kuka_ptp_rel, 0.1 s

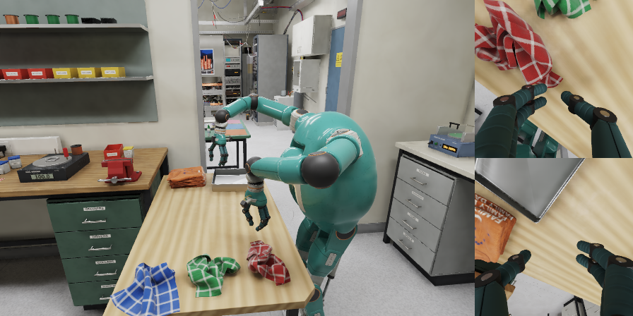R joints 99 74 -85 109 97 -72 -71, 474 -229 203, 16 8 -98, -59 81 -3, 71, tips 0 -45 146, 12 43 147, -12 43 147. L joints 81 76 -81 129 -95 74 24, 344 232 100, 0 -1 -100, 68 -73 1, 21, tips 0 20 146, 12 -19 147, -12 -19 147. Torso joints 482. Base. Camera 495 1114 668, -9 -94 -32, -99 10 -2

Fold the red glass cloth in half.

R: PTP_REL {A1 -0.21, A2 0.96, A3 0.19, A4 1.06, A5 0.43, A6 0.29, A7 3.55}
R: GRIP(71.3)
R: SET_index({index_x 0.0, index_y 1.8, index_z 0.0})
L: PTP_REL {A1 -0.67, A2 -0.58, A3 -0.25, A4 -0.38, A5 -0.71, A6 -0.33, A7 1.93}
L: GRIP(21.4)
